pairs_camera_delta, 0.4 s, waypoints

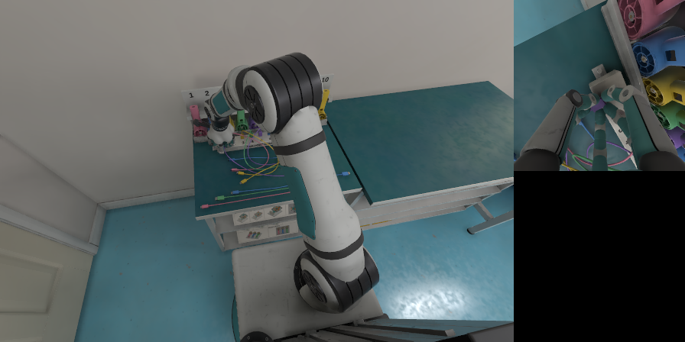R -149 -116 927, -9 36 93, 93 -29 20, 13, tips 0 -13 146, 19 -7 146, 8 13 146, -8 13 146, -21 -7 146. Base. Head -10 56. Camera 756, 0 -56 -83

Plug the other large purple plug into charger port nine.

position x=-2 y=+2 z=+9 grip=-13 thumb thumb_x=+0 thumb_y=+6 thumb_z=-5 index index_x=-11 index_y=+5 index_z=-7 middle middle_x=-6 middle_y=-11 middle_z=-8 ring ring_x=+5 ring_y=-10 ring_z=-8 little little_x=+14 little_y=+5 little_z=-8 | base forward=+0 left=+0 turn_left=+0.0
